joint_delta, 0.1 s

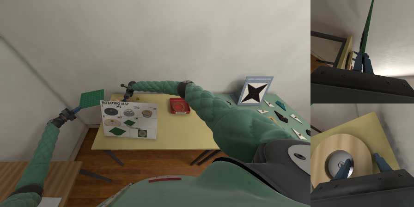R joints 66 14 -92 59 -90 41 -30, 952 102 40, 20 51 -84, 93 -36 0, 70. L joints 20 34 -7 62 129 -60 -10, 880 490 87, 65 -76 0, 0 0 100, 5. Torso joints 857. Base. Head -14 48. Camera 143 -14 814, 64 -17 -75, -25 -97 1

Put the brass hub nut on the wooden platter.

R511511499522497506515500 L500497504498504496494495 B500500500
